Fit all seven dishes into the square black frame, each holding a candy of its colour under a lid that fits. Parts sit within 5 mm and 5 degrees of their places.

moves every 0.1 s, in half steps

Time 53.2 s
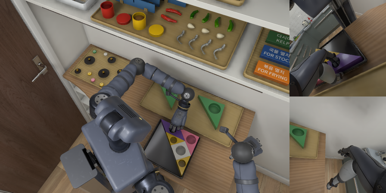C559 R597741324500600500584500554096t515488623i521606624m504606625r487607622l472604602e576721235 L531797377497600492543508590024t514472624i524433626m506434625r490459565l478460559e481737440

L500474500
L503452503500498500500l501501501
L520446509501486499500
L541450513501474499500
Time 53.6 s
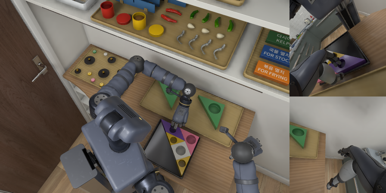C559 R597741324500600500584500554096t515488623i521606624m504606625r487607622l472604602e576721235 L534788378498600493537507593026t515474624i524432626m506433625r490460566l479461560e480734441

L568460520500458500500e508476500
L589472527503444500500e511480497
L599480531503438500500e514484494
L602486531503436500500e521484490
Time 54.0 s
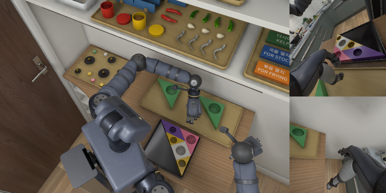C559 R597741324500600500584500554096t515488623i521606624m504606625r487607622l472604602e576720235 L553782384500600494496506600027t515474624i524432626m506433625r490460566l479461560e483729440

L602492531504436501500
L602498531506436500500
L602506531504436499500
L602512531503436500500e535486476
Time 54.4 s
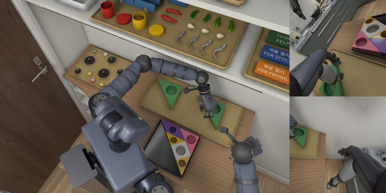C559 R597741324500600500584500554096t515488623i521606624m504606625r487607622l472604602e576720234 L576782391501600497450503587027t515474624i524432626m506433625r490460566l479461560e489727436

L602518531503436500500
L602520531504438501500
L589524527504444501500
L575524524503452500500
